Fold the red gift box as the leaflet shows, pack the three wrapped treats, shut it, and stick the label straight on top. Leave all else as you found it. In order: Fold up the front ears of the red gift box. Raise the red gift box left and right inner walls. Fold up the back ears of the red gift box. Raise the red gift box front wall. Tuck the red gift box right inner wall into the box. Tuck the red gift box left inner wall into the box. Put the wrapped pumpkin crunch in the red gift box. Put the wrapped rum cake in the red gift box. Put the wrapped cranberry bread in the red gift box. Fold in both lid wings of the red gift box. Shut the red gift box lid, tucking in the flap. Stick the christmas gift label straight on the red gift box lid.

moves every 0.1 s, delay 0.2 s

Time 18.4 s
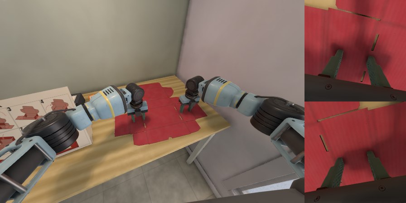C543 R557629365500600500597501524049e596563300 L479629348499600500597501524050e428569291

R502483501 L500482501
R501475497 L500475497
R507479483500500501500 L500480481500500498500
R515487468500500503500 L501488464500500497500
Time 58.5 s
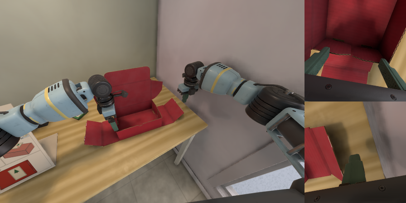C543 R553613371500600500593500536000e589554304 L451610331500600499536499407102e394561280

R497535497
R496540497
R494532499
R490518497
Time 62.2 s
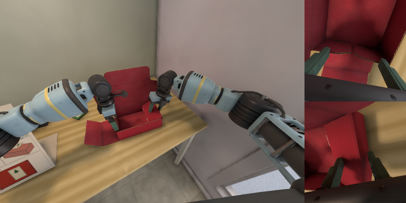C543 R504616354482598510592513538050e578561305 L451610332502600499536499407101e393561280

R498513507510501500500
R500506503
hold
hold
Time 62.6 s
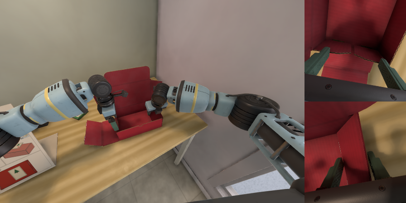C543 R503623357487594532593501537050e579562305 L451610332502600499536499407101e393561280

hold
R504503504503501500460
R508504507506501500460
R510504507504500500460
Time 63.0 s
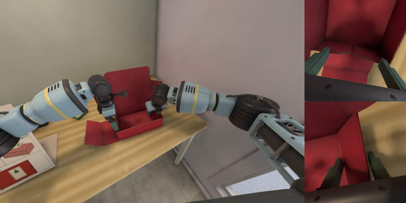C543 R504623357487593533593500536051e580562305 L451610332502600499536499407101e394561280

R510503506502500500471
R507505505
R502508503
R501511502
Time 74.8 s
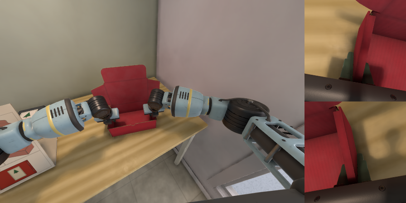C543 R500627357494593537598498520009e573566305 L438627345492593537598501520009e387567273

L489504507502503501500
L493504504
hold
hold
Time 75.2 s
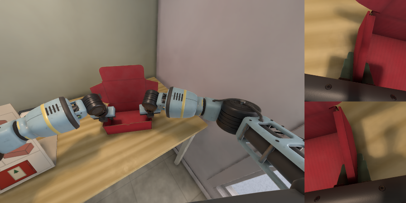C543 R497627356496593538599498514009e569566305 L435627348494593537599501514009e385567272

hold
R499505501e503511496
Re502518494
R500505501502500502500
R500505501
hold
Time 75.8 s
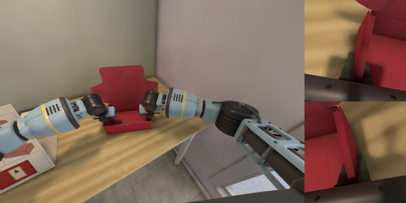C543 R497628356497593537599498514009e569570304 L435627348494593537599501514009e385567272

hold
R500501501500500500500 L500501501500500500500
hold
hold
hold
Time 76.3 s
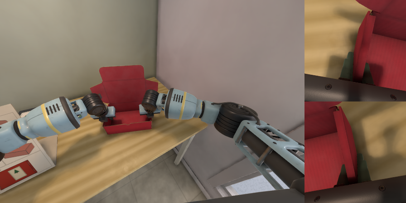C543 R497627356497593537599497514009e569570304 L435627348494593536599501514009e386567272

R500500500500500500500 L500500500500500500500
hold
hold
hold
hold
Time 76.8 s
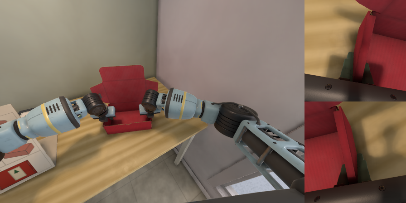C543 R497627356497593537599497514009e569570304 L435627348494593536599501514009e386567272

R500500500500500500526 L500501500500500500526
hold
hold
hold
R500503500501500501500 L499502500501500500500
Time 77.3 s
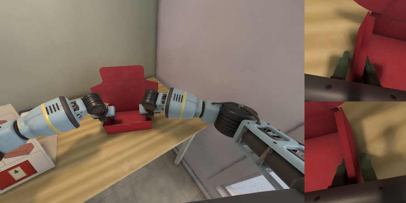C543 R497627356497593537599497514035e569570304 L435627348494593536599501514035e386567272

R500504501502500502500 L497503501502500501500
R500504500 L496504501502500501500
R500503500501500501500 L496503500
R501497498 L497498498501500500500
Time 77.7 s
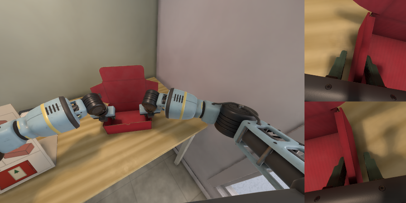C543 R497627356496592538599499514035e570571304 L435626349493592538599501514035e385567272

R501488494 L499488494
R501475489 L502475490
R502464485 L503464486
R503460483 L503460483
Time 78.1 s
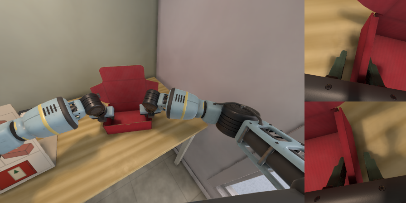C543 R497624354495592538599499514035e572569304 L434623346493592538599501514035e383565270

R503459482e508479504 L503459482e491480496
R508458490499503500500 L501458480e490478495
R517456504497510500500 L497456477
R525455514496515501500 L495455475
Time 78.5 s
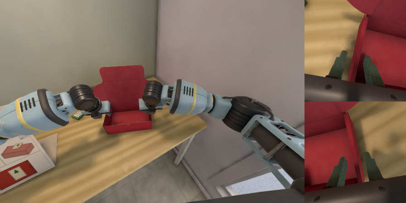C543 R499606347495592539599499514035e576561305 L435606339494592539599501514035e379557268

R527454517496516502500 L495454475
R527454517496516502500 L495454475
R526454518496516502500e503473501 L495454475e491477490
R526454518496516502500e503472500 L494453475
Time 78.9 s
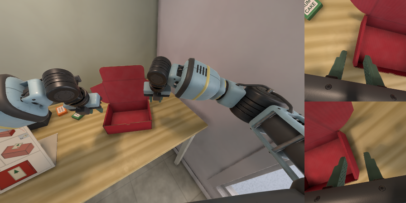C543 R509587352501594535600502493035e579551306 L434586329494592539599501514035e374549264

R526454517496516502500e502471499 L494454475
R525455516497516502500e501465498 L495454474
R525454517497516503500e500460496 L495454475
R525454517497516503500e498461494 L496464480e497479492
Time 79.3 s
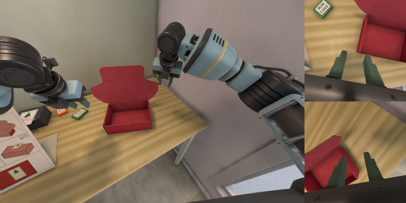C543 R520566360505596528595504469035e580537306 L431566318494592539599501514035e371539260

R525454517498516503500e492466495 L498483491e498488495
R525455518498516503500e488471494
R525455519498515503500
R519464514499512502500 L500500500
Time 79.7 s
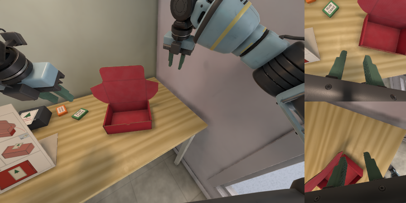C543 R531546367507597523584507447035e577523304 L430554311494592539599501514035e370534258

R509483506499506501500
L500500500
hold
hold
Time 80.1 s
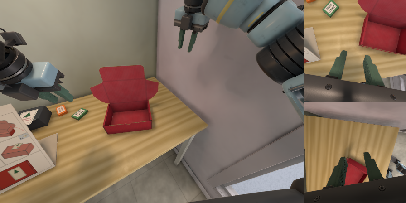C543 R537534371506598520576508435035e571516302 L430554311494592539599501514035e370534258

hold
hold
R501500499 L500499499
L500498498
R500500499
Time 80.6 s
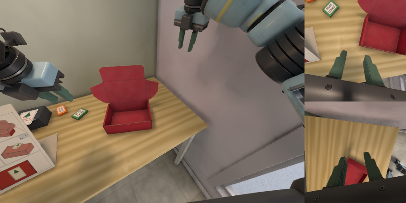C543 R537534371507598520576508435035e571516302 L430554311494592539599501514035e370533257

hold
hold
hold
B500501502
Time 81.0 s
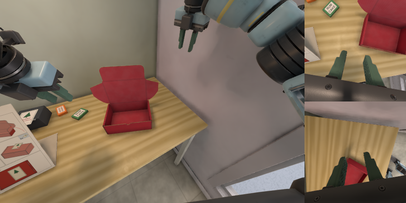C543 R538534371507598520576508435035e572516302 L430553311494592539599501514035e370533257

B501504505
B503508509
B505512513
R498500501 B506515518
B506519523
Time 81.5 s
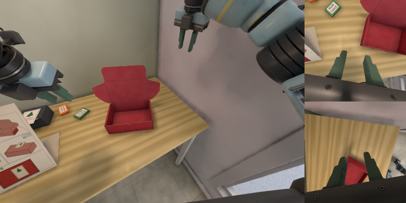C543 R537534371506598520576509435035e570516303 L430553311494592539599501514035e369533257

B507522526
B509525530
B510528533
B510531536
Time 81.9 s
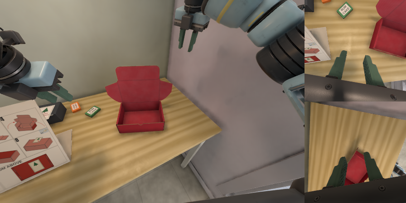C543 R538534371506598520576508435035e568516304 L430553311494592539599501514035e368533256

B510533538
B511535541
B512537543
B512538545
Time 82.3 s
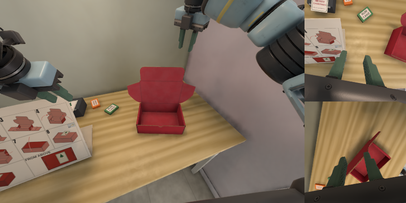C543 R538534371507598520576508435035e568516304 L430553311494592539599501514035e367533256

B513539546
B513539547
B513540547
B512540547
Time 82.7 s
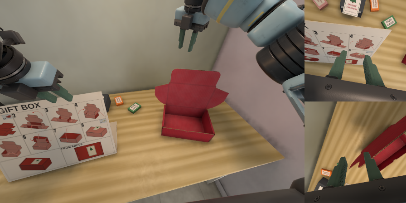C543 R538534371507598520576508435035e567516304 L430553311494592539599501514035e367533255

B512539546
B512538545
B512537544
B512536542
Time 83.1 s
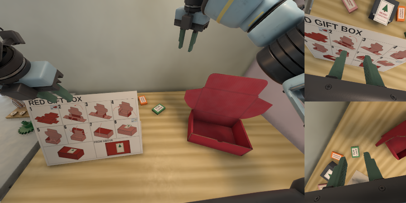C543 R538534371507598520576508435035e568516304 L430554311494592539599501514035e367533255

B511534540
B511532537
B510529534
L501500500 B509526531
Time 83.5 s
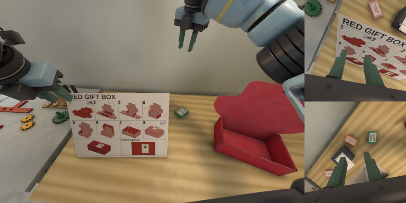C543 R538534371507598520576508435035e569516303 L430554311494592539599501514035e368533256

B508523528
B507520524
B505517520
B504513515
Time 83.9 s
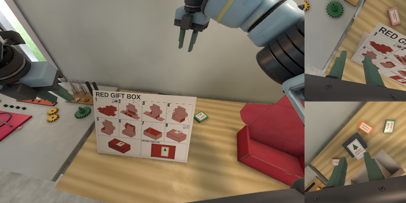C543 R538534371507598520576508435035e570516303 L430554311494592539599501514035e369533256

B503509511
B502505507
hold
hold
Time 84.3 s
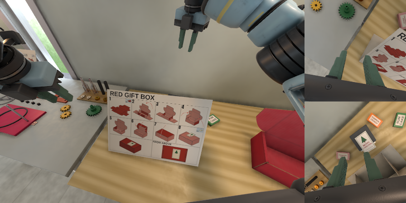C543 R538534371507598520576508435035e571516302 L430554311494592539599501514035e370533257

R502503500500501500540
R510522500498506501540
R519542501497512501540
R525553502496515502540
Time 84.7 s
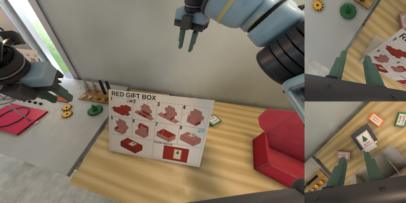C543 R538535371507598520575508434051e574519303 L430554311494592539599501514035e370533257

R525553501496516502538
R525552500496515502500e526528499
R524551500497515502500
R524551501497515503500
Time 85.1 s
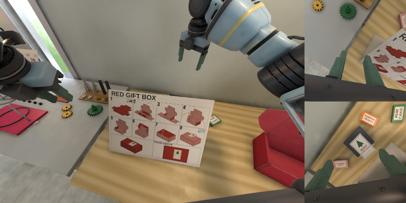C543 R548558371508599513558506419108e585532304 L430554311494592539599501514035e370533257

R524553502497515503500
R524552502497515503500
R523552501497516503500
R522552501497516504500e512523495
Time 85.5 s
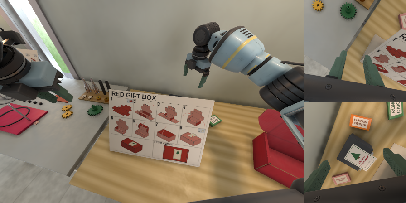C543 R559580371507599507539504408110e594545302 L430554311494592539599501514035e370533257

R521553501497517504500e509521496
R519553501497518504500
R515550501498517504500
R509531501499511503500
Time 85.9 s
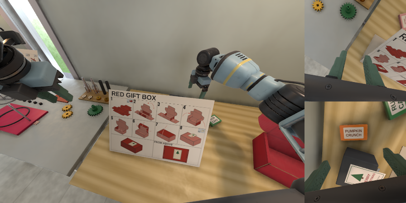C543 R568603372503600502515501401110e598555300 L430554311494592539599501514035e370533257

hold
hold
hold
hold
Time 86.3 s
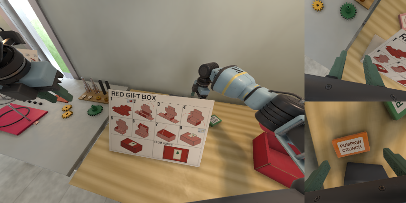C543 R571614372500600500501500400110e598559299 L430554311494592539599501514035e370533257

hold
hold
R499499501
hold
hold
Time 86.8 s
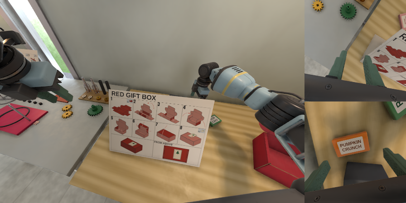C543 R571614372500600500502500400110e598559299 L430554311494592539599501514035e370533257

hold
R506514503
R510527506500499500500
R509533505
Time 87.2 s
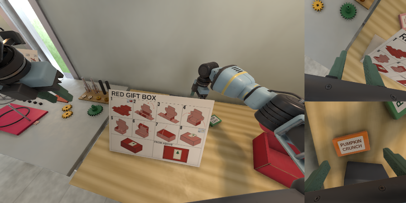C543 R572615373500600500502500400110e597559300 L430554311494592539599501514035e370533257

R504528503
R501520500
R500512500
R500505500
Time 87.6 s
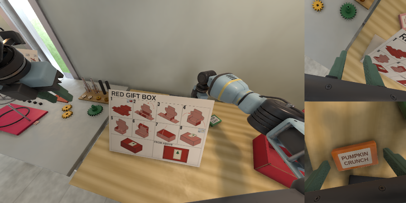C543 R574627374500600500503500400110e594565299 L430554311494592539599501514035e370533257

R500502500
hold
hold
R500500500500500500497
hold
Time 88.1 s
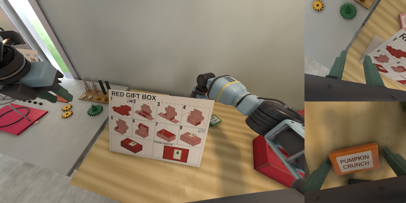C543 R574629374500600500503500400110e594565300 L430554311494592539599501514035e370533257

R500500500500500500497
R500500500500500500497
hold
R500500500500500500497
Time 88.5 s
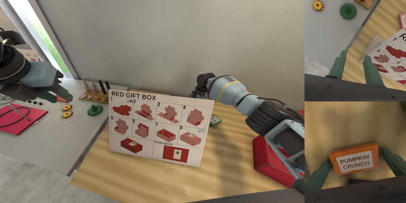C543 R574629374500600500503500400104e594565299 L430554311494592539599501514035e370533257

hold
R500500500500500500497
hold
R500500500500500500497
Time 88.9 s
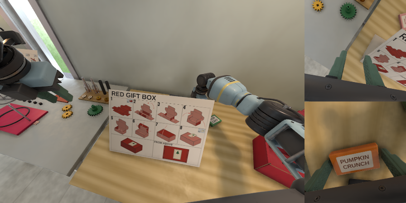C543 R574629374500600500503500400098e594565299 L430554311494592539599501514035e370533257

hold
R500500500500500500497
hold
R500500500500500500497
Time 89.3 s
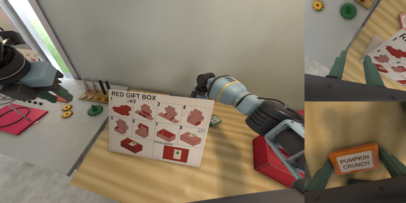C543 R574629374500600500503500400092e594565299 L430554311494592539599501514035e370533257

hold
R500500500500500500497
hold
R500500500500500500497
R500499500 L498498500
R500496500 L488490498
R500490500 L477482496
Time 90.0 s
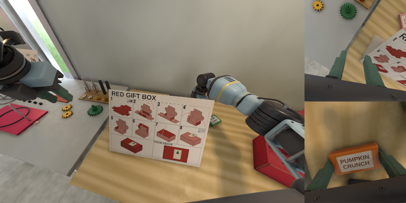C543 R574629374500600500503500400090e594565299 L430554311494592539599501514035e370533257

R500480500 L471477495e490493480
R500472497e509485501 L473478496e491489479
R501466486500501500500 L484486498e495491487
R503463474 L495495499
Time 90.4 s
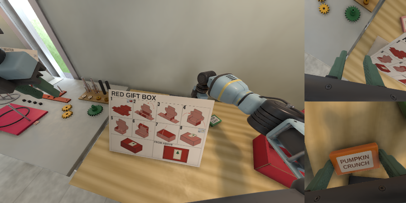C543 R575623374500600500503500400090e597561299 L420545309494592539599500514035e366530249

R505463464499502500500
R505458461499502500500
R504456460500502500500
R504457459500503500500
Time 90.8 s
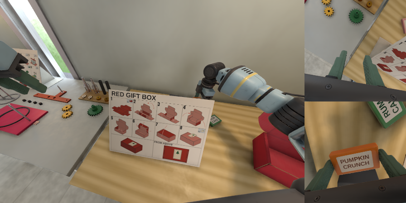C543 R576607362500600500500500400090e612556292 L418544309494592538599501514035e365530248

R505457458499503500500
R505457459499502500500e522483481
R504456459499502500500e520481482
R504456460499502500500e518477482
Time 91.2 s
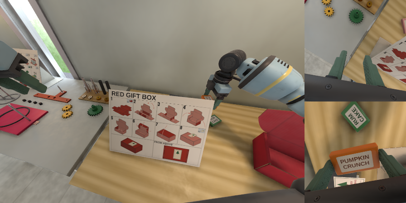C543 R577589345500600501496501400090e623550283 L418544309494592538599501514035e365530248

R504457459499502500500e517474480
R504456459499503500500e516468478
R503468469e512474483
R501486486e503489493
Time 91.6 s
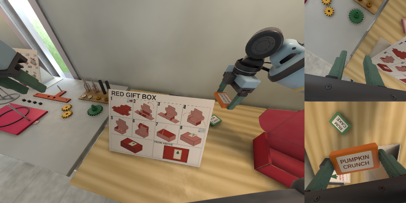C543 R579570328500600501493501400090e631539274 L418544309494592539599501514035e366529248

R500497498
hold
hold
hold
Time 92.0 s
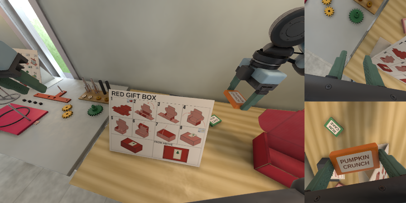C543 R580564322500600500492500400090e632536272 L418544309494592539599501514035e366530248

hold
L499500500
hold
hold
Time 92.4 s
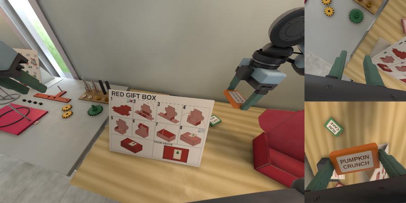C543 R580564322500600500492500400090e632536272 L417544309494592539599501514035e366530248

hold
B501501496
B502502485
B503504470
B505506455
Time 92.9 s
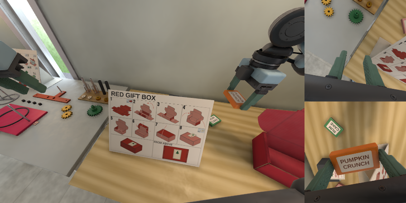C543 R580564322500600500492500400090e632536272 L417544309494592539599501514035e365530248

B507508443
B508509435
B509510429
B509510427
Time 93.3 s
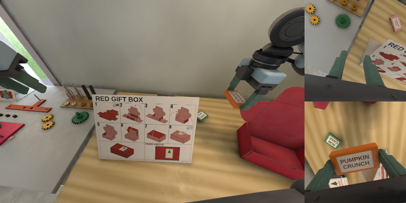C543 R580564322500600500492500400090e632536272 L417544309494592538599501514035e366530248

B509509428
B508509433
B507508441
B506506452
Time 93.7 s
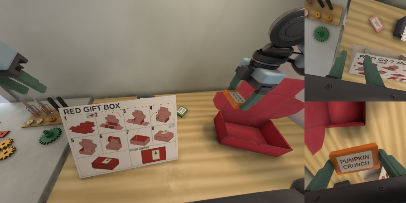C543 R580564322500600500492500400090e632536272 L417544309494592538599501514035e365530248

B504504466
B502503481
hold
hold
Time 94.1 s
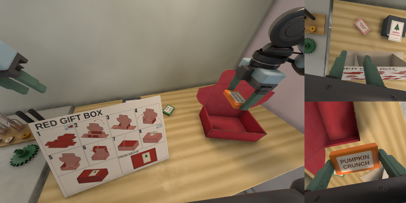C543 R580564322500600500492500400090e632536272 L417544309494592538599501514035e365530248

hold
hold
hold
hold
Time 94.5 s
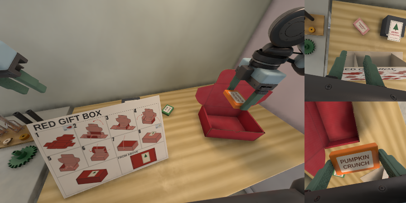C543 R580564322500600500492500400090e632536272 L417544309494592539599501514035e365530248

R505524509
R509549518
R512560522500501500500
R512558522
